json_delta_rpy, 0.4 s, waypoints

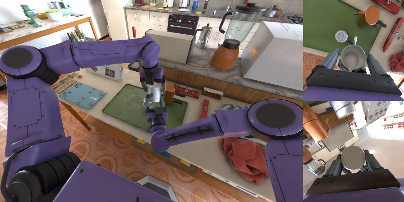R 485 146 213, 88 45 13, -47 86 20, 65. L 515 153 252, 13 -11 -98, 9 -99 13, 86. Base. Camera 123 27 632, 62 23 -75, 34 -94 0

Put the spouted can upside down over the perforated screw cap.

{"right": {"position": {"x": -5.5, "y": -2.2, "z": 5.3}, "rotation": {"roll": 10.2, "pitch": 7.3, "yaw": -3.6}, "grip": 0.59}, "left": {"position": {"x": 12.8, "y": 41.6, "z": 29.1}, "rotation": {"roll": 0.2, "pitch": -5.9, "yaw": -4.1}}, "base": {"forward": 0.2, "left": 0.0, "turn_left": 0.0}}
